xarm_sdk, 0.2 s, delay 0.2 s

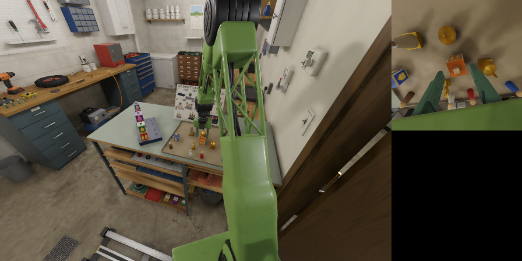R 722 -52 71, 0 0 -100, -42 -91 0, 56. Base. Head -14 38. Camera 23 173 691, 77 -20 -61, -25 -97 0
arm.set_servo_cartesian([722.4, -51.7, 71.3, -179.9, 0.1, -25.1])
arm.set_gripper_position(458)
base.move(0.0, 0.0, 0.0)
head.move(-14.3, 37.8)

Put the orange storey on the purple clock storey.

arm.set_servo_cartesian([721.5, -51.5, 31.4, -179.9, 0.2, -25.1])
base.move(0.0, 0.1, 0.0)
head.move(-14.4, 37.8)
